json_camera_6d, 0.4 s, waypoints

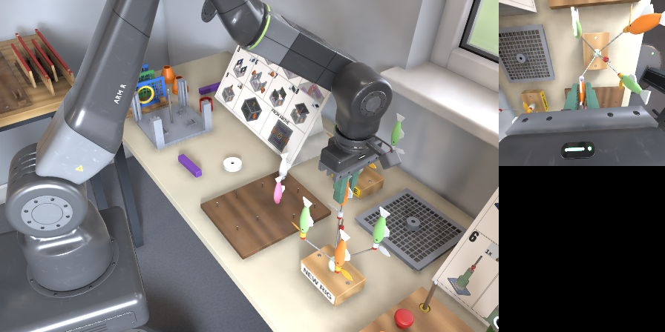R 182 54 880, -1 77 64, -81 37 -45, 13. Base. Camera 1548, 1 -77 -64
{"arm": {"position": [0.182, 0.054, 0.880], "rotation": [0.585, 0.519, -0.623, -0.811, 0.368, -0.454], "gripper": 0.013}, "base": [0.000, 0.000, 0.000]}

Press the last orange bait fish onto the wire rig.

{"arm": {"position": [0.182, 0.057, 0.883], "rotation": [0.585, 0.520, -0.623, -0.811, 0.368, -0.455], "gripper": 0.000}, "base": [0.000, 0.000, 0.000]}
